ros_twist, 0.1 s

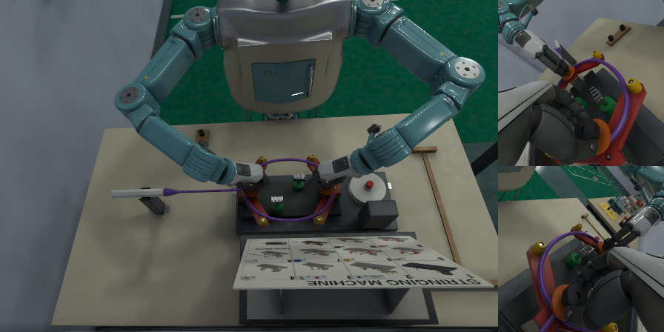R 508 -112 181, 0 -1 -100, -15 99 -1, 28, tips 15 26 123, 24 69 125, 6 68 124. L 508 106 182, 0 0 -100, -5 100 0, 28, tips 15 -26 124, 24 -70 125, 6 -68 125. Base. Camera 868 -49 972, -47 -8 -88, 0 100 -9

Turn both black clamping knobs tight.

right_twist: {linear: {x: 0.000, y: 0.000, z: 0.000}, angular: {x: 0.01, y: 0.03, z: -1.81}}
right_gripper: {position: 0.013}
right_thumb: {thumb_x: 0.000, thumb_y: 0.000, thumb_z: 0.000}
right_index: {index_x: 0.000, index_y: 0.000, index_z: 0.000}
right_middle: {middle_x: 0.000, middle_y: 0.000, middle_z: 0.000}
left_twist: {linear: {x: 0.002, y: -0.002, z: -0.003}, angular: {x: 0.00, y: -0.01, z: -1.78}}
left_gripper: {position: 0.013}
left_thumb: {thumb_x: -0.005, thumb_y: 0.017, thumb_z: 0.005}
left_index: {index_x: 0.003, index_y: -0.009, index_z: 0.001}
left_middle: {middle_x: 0.000, middle_y: 0.000, middle_z: 0.000}
cmd_vel: {linear: {x: 0.000, y: 0.000}, angular: {z: 0.00}}
